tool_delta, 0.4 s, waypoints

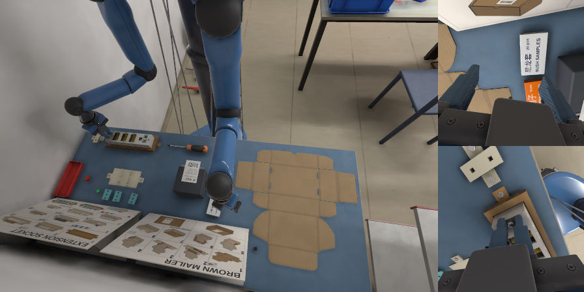R -637 860 517, 0 100 0, 46 0 89, 14. L -60 814 168, 0 100 0, -87 0 50, 94. Base. Camera 921, -9 89 44, 99 10 0

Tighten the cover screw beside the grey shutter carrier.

R500500500500500389500 B500500500
